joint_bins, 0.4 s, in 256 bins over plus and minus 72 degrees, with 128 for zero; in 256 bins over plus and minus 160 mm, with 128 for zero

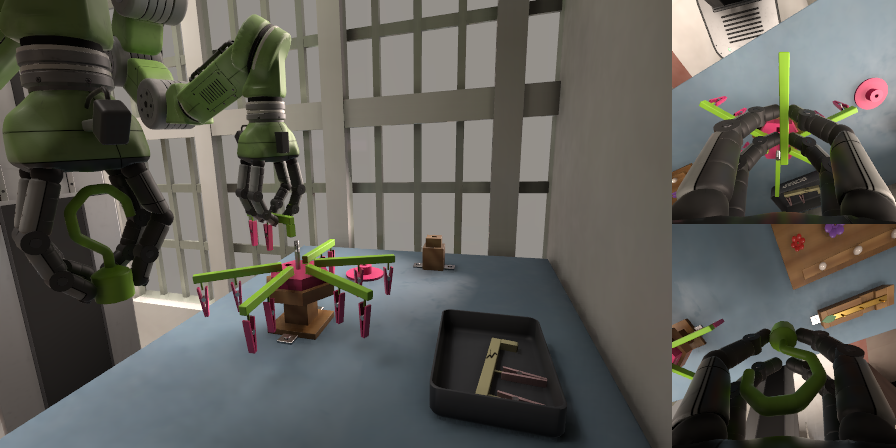R joints -10 -16 74 52 125 141 -130, 487 -129 180, 0 0 -100, -9 -100 0, 24, tips 19 -20 147, 18 20 147, -18 9 143, -18 -10 144. L joints -5 -46 88 64 53 -140 -45, 389 174 168, -5 2 -100, 22 97 1, 4, tips 18 10 146, 18 -10 146, -18 -9 146, -18 11 146. Torso joints 798. Base. Camera 837 -264 283, -57 79 -21, 81 58 -5

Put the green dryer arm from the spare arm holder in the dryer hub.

128 128 128 128 128 128 128 19 128 128 128 128 128 128 128 128 128 128 128 128 127 131 117 130 121 139 121 0 128 127 128 128 128 128 128 127 128 128 129 129 128 128 128 128
